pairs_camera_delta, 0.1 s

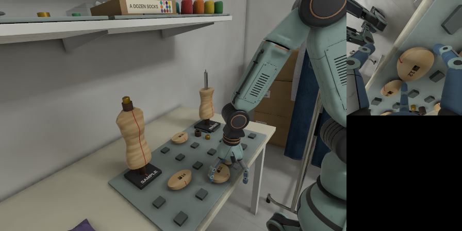R 210 224 714, 3 88 47, -82 -25 52, 128, tips 0 -72 147, 62 36 146, -62 36 146. Base. Camera 569, -10 -90 -41

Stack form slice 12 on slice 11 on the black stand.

position x=+1 y=+8 z=+4 rotation rx=+0.0 ry=-0.1 rz=+0.1 grip=-15 thumb thumb_x=+0 thumb_y=+9 thumb_z=+0 index index_x=-8 index_y=-4 index_z=+0 middle middle_x=+8 middle_y=-4 middle_z=+0 | base forward=+0 left=+0 turn_left=+0.0
